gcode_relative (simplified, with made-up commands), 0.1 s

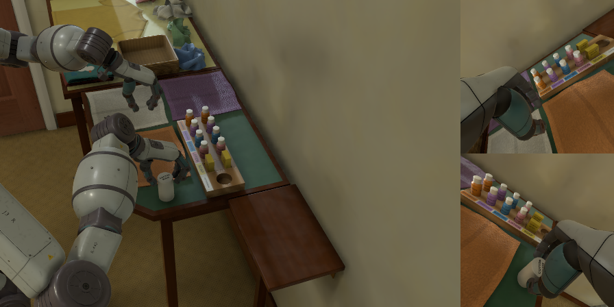R 575 -101 76, 4 0 -100, 100 0 4, 45, tips 22 25 153, 30 90 155, 6 91 155. L 577 180 129, 0 0 -100, -100 0 0, 26, tips 21 -35 153, 30 -81 154, 6 -81 154. Base. Camera 379 -1128 1134, 26 68 -68, 94 -33 3

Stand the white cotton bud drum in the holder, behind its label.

T1 G91 G1 X0.0 Y0.0 Z0.0 A0.0 B0.0 C0.0 S38.1
T2 G91 G1 X0.0 Y0.0 Z0.0 A0.0 B0.0 C0.0 S26.6
